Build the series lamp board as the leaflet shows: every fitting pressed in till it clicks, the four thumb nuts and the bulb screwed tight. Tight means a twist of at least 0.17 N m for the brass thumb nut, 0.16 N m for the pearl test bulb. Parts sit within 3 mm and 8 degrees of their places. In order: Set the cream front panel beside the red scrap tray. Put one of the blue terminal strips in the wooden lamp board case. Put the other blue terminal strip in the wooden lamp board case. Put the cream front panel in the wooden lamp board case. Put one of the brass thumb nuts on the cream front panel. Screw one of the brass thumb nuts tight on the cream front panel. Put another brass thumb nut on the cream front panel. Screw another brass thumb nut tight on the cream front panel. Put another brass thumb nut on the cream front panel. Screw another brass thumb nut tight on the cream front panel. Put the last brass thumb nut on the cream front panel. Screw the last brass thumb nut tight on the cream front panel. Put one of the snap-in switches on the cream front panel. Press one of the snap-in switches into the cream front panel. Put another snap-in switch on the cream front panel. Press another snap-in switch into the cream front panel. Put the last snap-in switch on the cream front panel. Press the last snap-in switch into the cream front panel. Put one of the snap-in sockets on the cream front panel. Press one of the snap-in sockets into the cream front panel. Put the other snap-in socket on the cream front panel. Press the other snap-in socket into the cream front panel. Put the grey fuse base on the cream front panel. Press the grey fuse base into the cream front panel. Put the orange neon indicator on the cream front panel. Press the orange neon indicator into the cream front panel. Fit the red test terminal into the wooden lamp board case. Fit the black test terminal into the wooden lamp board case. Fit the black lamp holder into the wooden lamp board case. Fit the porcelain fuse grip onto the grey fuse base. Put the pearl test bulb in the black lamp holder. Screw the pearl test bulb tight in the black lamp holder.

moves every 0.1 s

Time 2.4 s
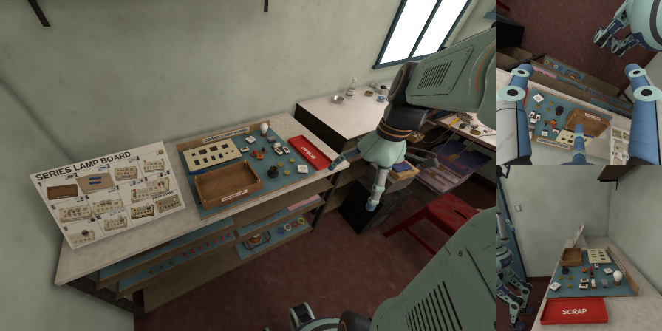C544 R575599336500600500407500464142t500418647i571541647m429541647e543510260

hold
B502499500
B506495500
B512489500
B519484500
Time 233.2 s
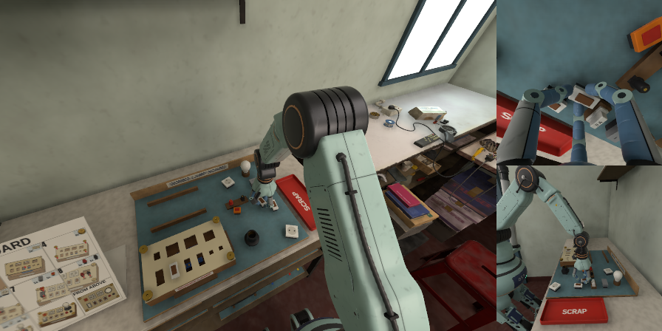C544 R515673371500600500447501585022t500481645i517509646m483509646e529543318

R500494500i484492492m517492491
R495488495
R485480484500501500500t500510495i484493492
R474478472
R466480464500502500500
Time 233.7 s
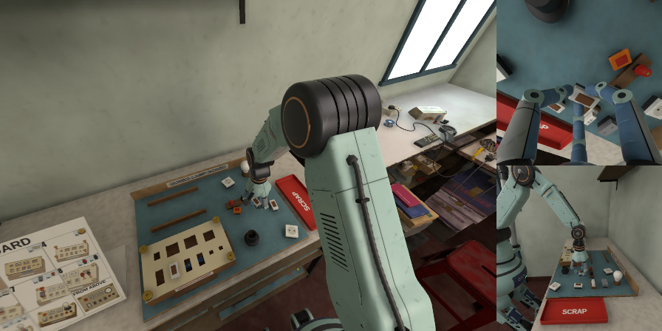C544 R507664362500600500448500585022t500481645i517509646m483509646e527536311

R461485459
R459488457499502500500
R459490456499502500500
R458491456500502501500
R459492457500503501500
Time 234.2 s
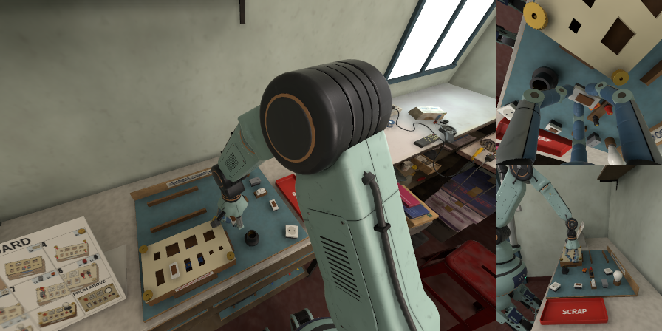C544 R485658338500600501452499587022t500481645i517509646m483509646e519528297

R458493456
R459495456499502500500
R458496455499502500500
R459497457499502501500
R459498458499502501500
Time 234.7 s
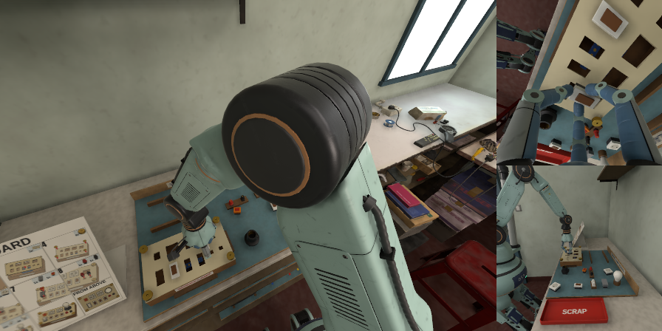C544 R463655315501600501455500589022t500481645i517509646m483509646e510526287

R465501464499502501500
R473504472
R483507483499501500500
R493508493
R499507499
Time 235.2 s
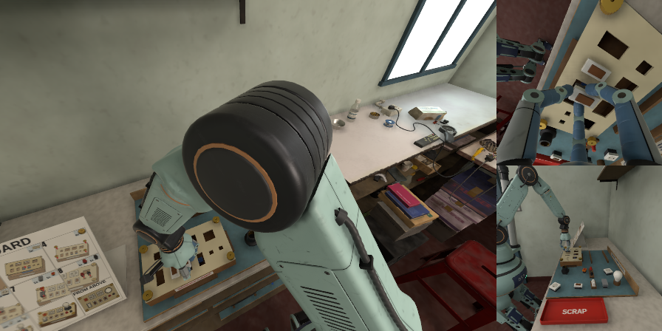C544 R453658304501600500457500590022t500481645i517509646m483509646e502528283

hold
hold
Ri483493492
R500500500
R500502500501500501500
R501504499502500502500
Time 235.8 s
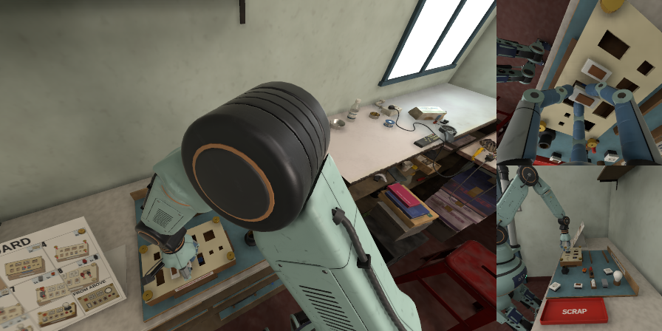C544 R453659304500600501457499590022t500481645i517510646m483509646e502529283

R501505499502500502500
R500504500
R500505500
R500506500
R500506500
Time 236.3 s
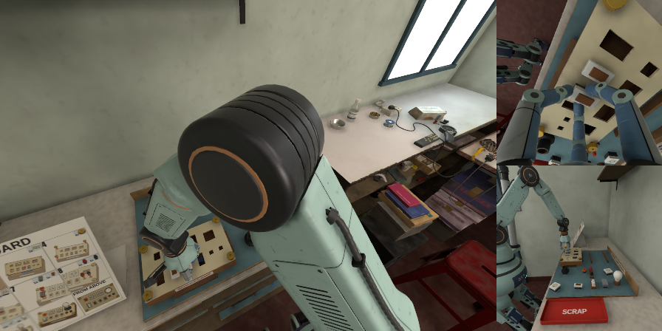C544 R453662304498600502457497590022t500481645i517510646m483509646e501530284

R500505500
R500504500
hold
R500503500500500500500t500510496i483493491m517493492
hold
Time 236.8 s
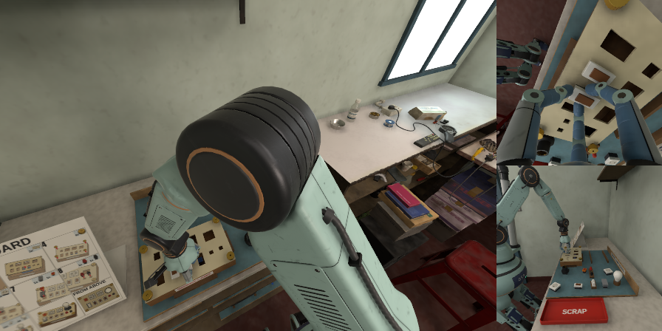C544 R453663304498600503457497590022t500481645i517509646m483509646e500530284

hold
Rt500509496i485494492m515494493
Rt500504498i493497497m507497497
Rt500499500i501500500m499500500
Rt500498500i502501500m498501500
hold
R500500500
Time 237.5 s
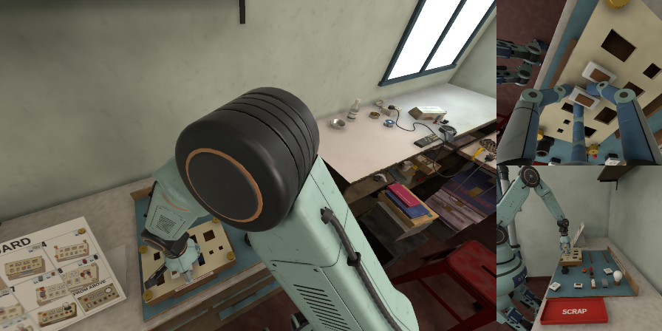C544 R453663304498600502457497590027t500479645i519510646m480510646e500530284

hold
R500497500
R500493500
R500488500
R500485500
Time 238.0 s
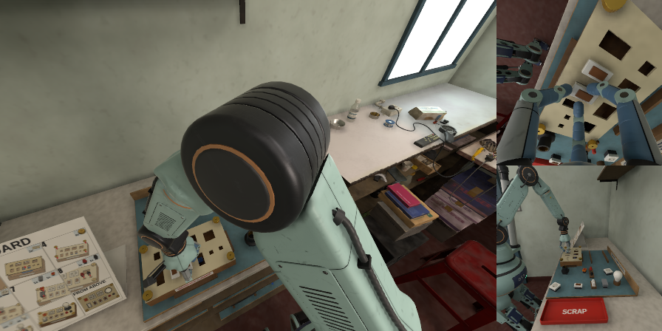C544 R453659304498600503457497590027t500479645i520511646m480510646e502529283

R500488500t500499500m499501500
R500495500t500498501i501501501m499502500
R500499500t500497501
Ri501501501
Rt500501501i499500501m501500501
R499500501t500504500i496498500m503498500
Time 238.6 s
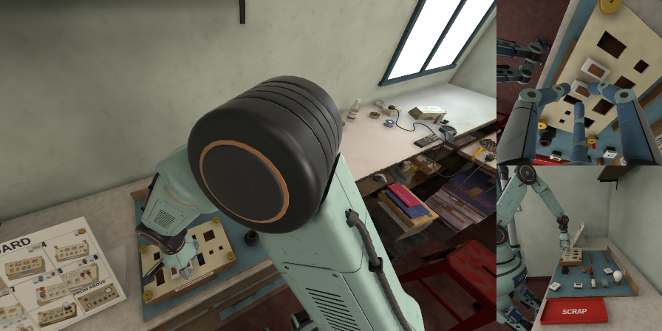C544 R453657304498600502457497590031t500477646i520512647m479512646e504527282

R499501503i495498500m504498500
R499501503499500499500t500505500i495497500m504497500
R498501503t500504500i495497500m504498500
R498501503499500499500t500504500i495497500m504498500
R499500502t500505500i495497500m504498500
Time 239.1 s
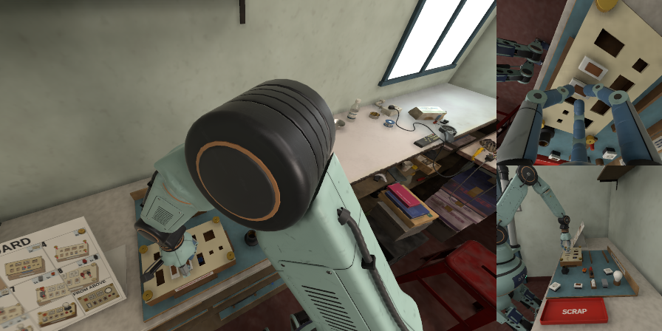C544 R452657306500600501457499590017t500484646i513508647m485509647e503528283

R499500502i495497500m504498500
R499500502499500500500t500504500i495497499m504497500
R499501502499500499500t500505500i495497499m504497500
Ri495497500m504497500
R500503501t500505500i496498500m505498500
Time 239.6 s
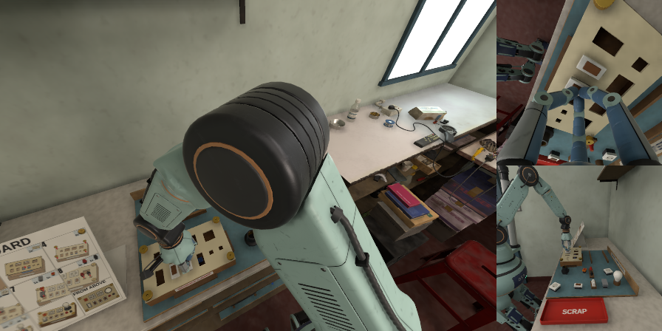C544 R452658307501600500457500590002t500490647i507504647m491505647e502529284

R500507500t500505500m505498500
R500510500t500502500m502499499
R500511499t500505497i492495496m507496496
R500513499t500510494i486491491m513492491
R501514500t500515491i480488486m519489487
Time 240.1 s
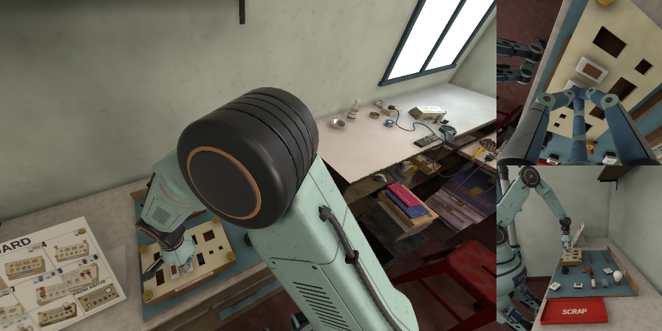C544 R451661307500600500457500590000t500493646i505503647m493503646e500531285

R501512500
R502512500
hold
hold
R502502500t500513493i483489488m517491489
R503493501t500503496i493495494m508497494
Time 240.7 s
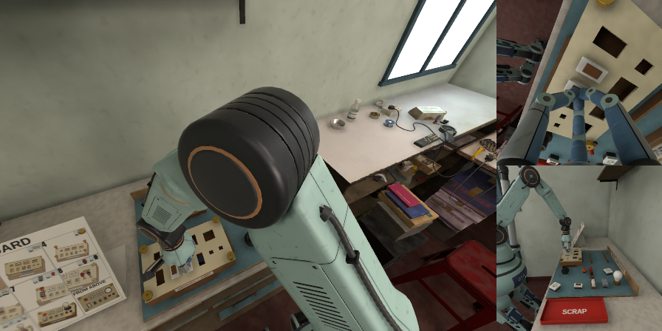C544 R452660307500600500457500590000t500493646i505503646m493503646e501531285

R511489508t500489500i509505499m493505499
R521490516500501500500t500482500i517510500m484510500
R532494525500502500500t500483502i517510502m485510502
R541497532500503500500t500490501
R545499535500503500500
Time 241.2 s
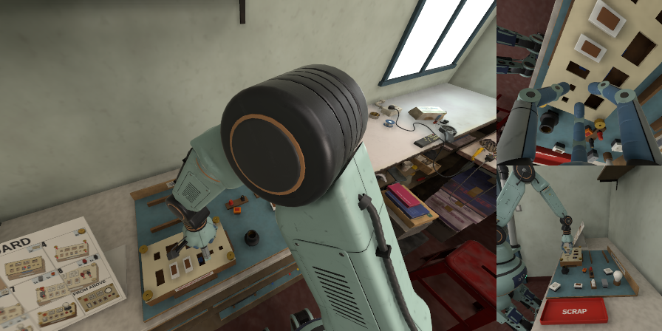C544 R467657319500600500460500592034t500474647i522513647m479513647e510526287

R546501536500502499500i502501500m498501500
R546501536500502499500
R546502536501503500500
R545502536501503500500
R545503536500502499500
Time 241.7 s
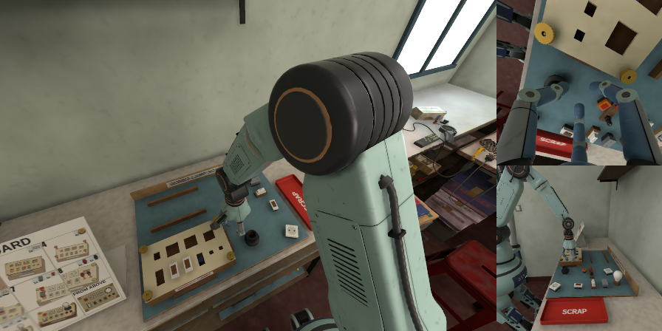C544 R492658338499600499464500593037t500474647i523513647m477513647e521526295

R546504536500502499500
R545505535501503499500
R545506536501503499500
R545507536501502499500
R542508533501502499500
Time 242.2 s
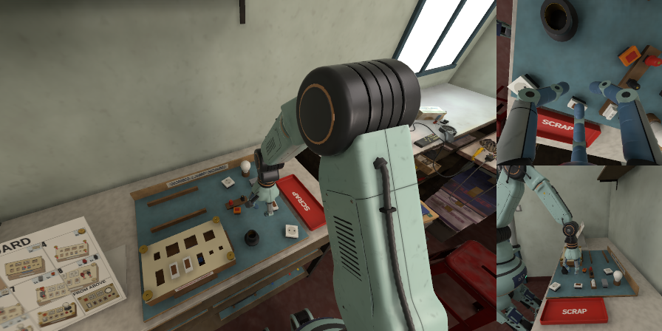C544 R517661357500600499468500595037t500474647i523513647m477513647e530530305

R537509529500502499500
R527510521500502499500
R517510513
R508506506
R501502502501500500500
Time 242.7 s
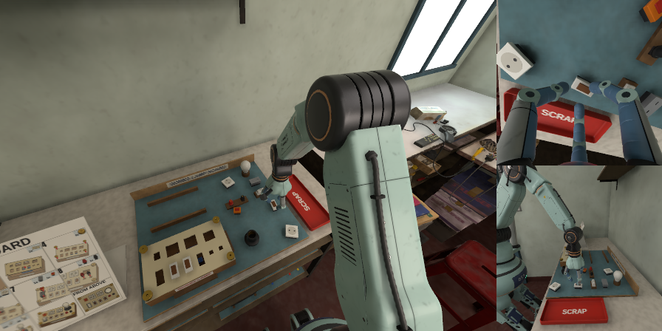C544 R528665366500600499470501596037t500474647i523513647m477513647e535535312

hold
R500500500
R500501500
R499506501
R499512501
R499515501
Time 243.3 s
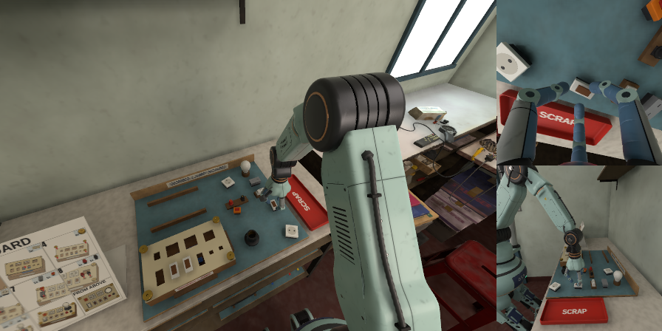C544 R527668366500600500470500596037t500474647i523513647m477513647e535537314

R500514500
R500511500
R500507500
hold
R500501500
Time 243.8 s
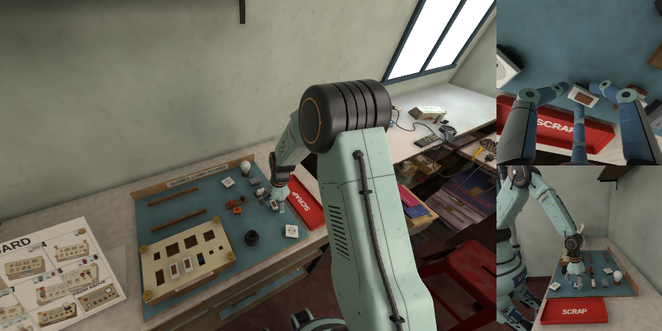C544 R527673366500600500470500596037t500474647i523513647m477513647e534540317

hold
hold
Rt500512500i489494500m510494500
hold
Rt500502499i497498499m502499499
Rt500505496i492495494m508496495
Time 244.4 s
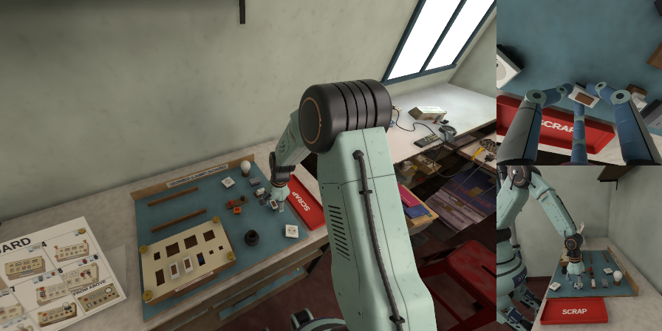C544 R527673366500600500470500596026t500480647i518510648m481511647e534540317

Rt500510494i485492491m515492491
Rt500513494i482490490m518490491
R500498500i483491491m517491491
R500494500
R495488495i483492491
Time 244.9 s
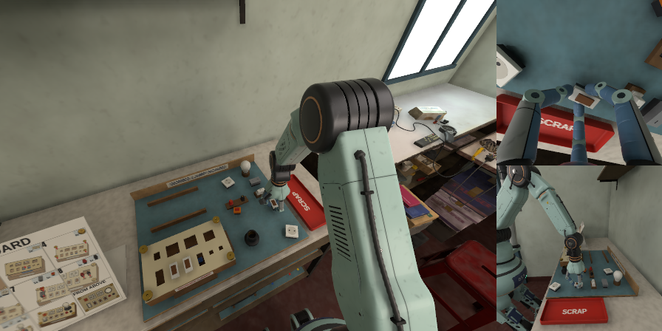C544 R527671366500600500470500596023t500481646i517509646m483510646e534539316

R485481486500499500500
R474478477500498500500
R465480469500498500500
R459484464500498500500
R457487462499497500500
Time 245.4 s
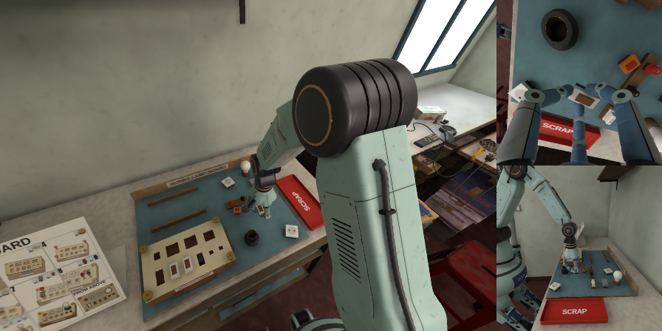C544 R510661351500600501467500594022t500481645i517509646m483510646e529529304

R456490462499497500500
R457491462499497500500
R456492462499497501500
R456493462499497501500
R457495462
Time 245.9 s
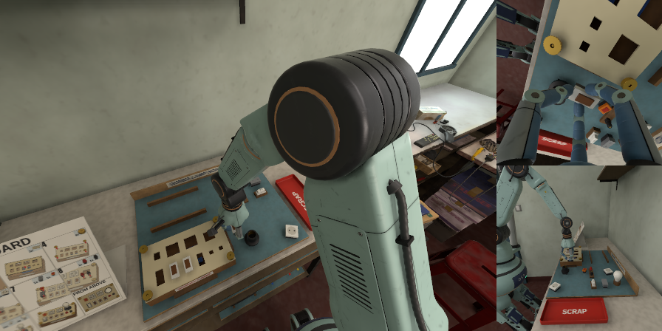C544 R486656330501600500462500592022t500481645i517509646m483510646e520524292

R456496461500498500500
R457497462500497500500
R459499464499497501500
R464501469499498501500
R472504477499498501500
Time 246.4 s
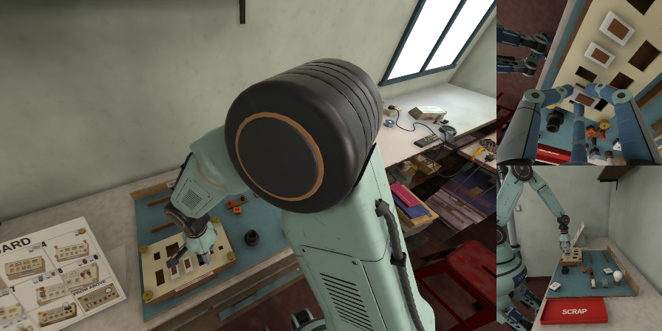C544 R465656311501600501458500591022t500481645i517509646m483510646e511525285

R483506486
R493508494
R499507499
hold
hold
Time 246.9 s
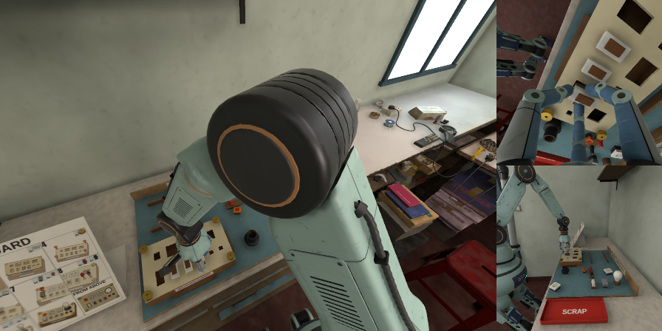C544 R462659309500600500457500590022t500481645i517509646m483510646e507527285

hold
R500503500502500500500i482493491m517492491
R500505500503500500500
R500505500
R500505500
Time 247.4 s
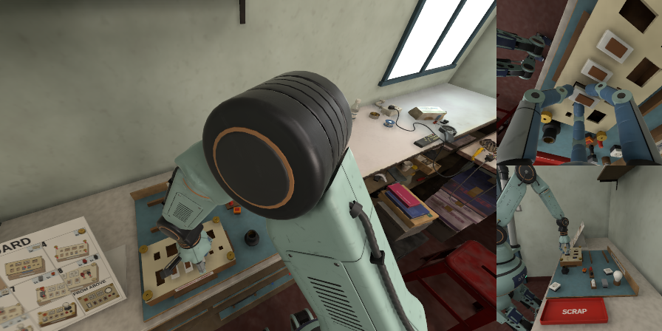C544 R462661309500600503457498590022t500482645i517510646m483510646e506527285

R500505500
R500505500
R500505500
R500506500
hold
